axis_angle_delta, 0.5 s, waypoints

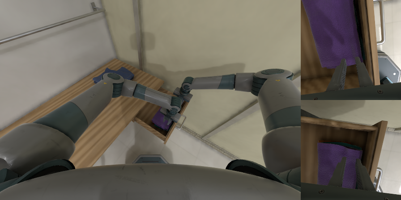R 595 -234 759, 3 4 -100, -57 -82 -6, 26. L 436 -124 758, 2 4 -100, -58 -82 -5, 26. Base. Head 0 54. Camera 129 -2 1482, 58 0 -82, 0 -100 0

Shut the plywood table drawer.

right position: -1.2 -0.5 2.7; rotation: 0.86 -0.51 0.01 2.2; gripper: 2.9
left position: 0.1 1.3 2.7; rotation: 0.10 -0.26 -0.96 1.4; gripper: 2.9
base: 0.0 0.0 0.0
head: 0.0 -0.1
